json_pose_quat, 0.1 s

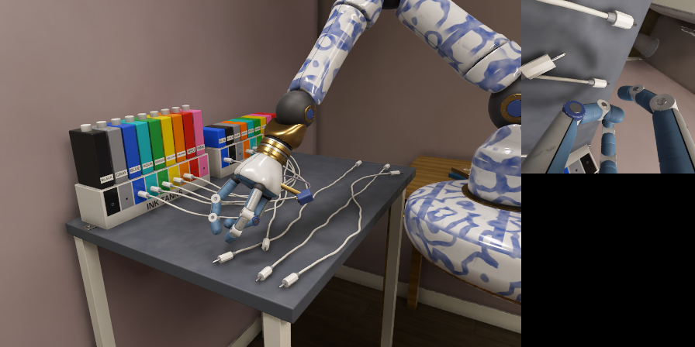R 443 355 50, 16 62 -76, 20 74 64, 23, tips 0 12 126, 20 11 147, -19 12 147. Base. Camera 36 803 352, 57 -76 -31, -81 -59 -4
{"arm": {"position": [0.443, 0.355, 0.050], "rotation": [0.043, 0.121, 0.931, 0.340], "gripper": 0.023, "thumb": [0.000, 0.012, 0.126], "index": [0.020, 0.011, 0.147], "middle": [-0.019, 0.012, 0.147]}, "base": [0.000, 0.000, 0.000]}

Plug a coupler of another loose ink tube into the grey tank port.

{"arm": {"position": [0.442, 0.355, 0.023], "rotation": [0.042, 0.128, 0.944, 0.301], "gripper": 0.022, "thumb": [0.000, 0.012, 0.127]}}
